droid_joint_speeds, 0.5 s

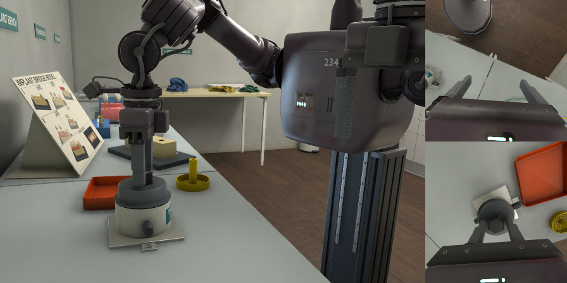R joints 119 0 -123 65 -73 40 11, 572 -18 107, 0 0 -100, -62 -78 0, 46. L joints -14 142 22 100 -78 48 123, 450 352 230, 0 0 -100, 0 100 0, 110. Torso joints 627. Base. Camera 829 548 310, -57 -79 -23, -81 58 2

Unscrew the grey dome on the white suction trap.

[0.01, 0.01, -0.01, 0.02, 0.01, 0.00, 2.11, 0.58, 0.00, 0.00, 0.00, 0.00, 0.00, 0.00, 0.00, 0.00, 0.000, 0.000, 0.000, 0.000]
